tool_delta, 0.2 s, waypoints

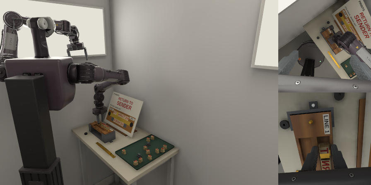R -329 638 1369, -1 100 0, 76 1 65, 28. L -457 126 1365, 10 99 12, 99 -10 3, 110. Base. Camera 738, 0 28 96, 100 1 0

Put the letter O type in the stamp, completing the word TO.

R473507486501500511500 L500500500 B500500501
